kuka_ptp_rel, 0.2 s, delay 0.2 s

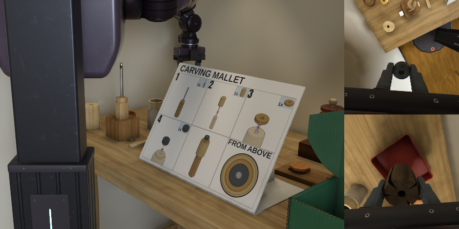R joints 104 33 -129 58 -69 26 -87, 613 -345 145, 0 0 -100, 39 -92 0, 58. L joints 155 21 -115 111 -70 56 93, 377 58 422, 0 0 -100, -99 -12 0, 30. Torso joints 754. Base. Camera -1010 -226 470, 96 -3 -27, -3 -100 1

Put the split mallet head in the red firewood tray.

R: PTP_REL {A1 -5.30, A2 -0.56, A3 3.17, A4 -3.24, A5 1.08, A6 -2.57, A7 -1.37}
R: GRIP(44.9)
L: PTP_REL {A1 -0.22, A2 0.17, A3 0.05, A4 0.31, A5 0.17, A6 -0.33, A7 0.27}
L: GRIP(20.4)
SET_torso({t1 2.0})
